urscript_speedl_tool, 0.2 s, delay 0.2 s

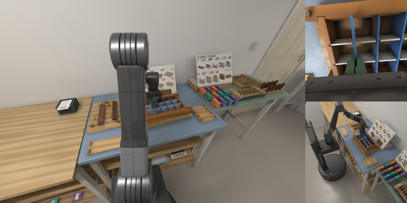R 4 538 623, 0 100 0, 95 0 31, 3. Base. Camera 1490, 0 62 78, 100 0 0

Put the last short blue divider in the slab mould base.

speedl(in_tool([0.001, 0.002, 0.027, 0.00, 0.00, 0.00]), a=5)
rq_move(255)
set_base([0.000, 0.000, 0.00])
